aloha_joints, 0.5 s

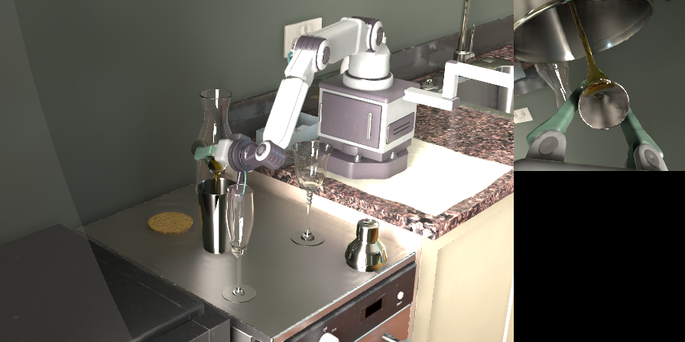R joints -10 81 58 -63 89 -5, 480 -108 203, -17 -93 -31, 80 -32 51, 20. Camera 1738 1025 899, -72 -57 -40, -62 78 1
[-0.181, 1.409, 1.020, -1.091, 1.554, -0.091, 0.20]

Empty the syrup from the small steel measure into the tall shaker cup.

[-0.227, 1.547, 0.945, -1.327, 1.727, -0.128, 0.00]
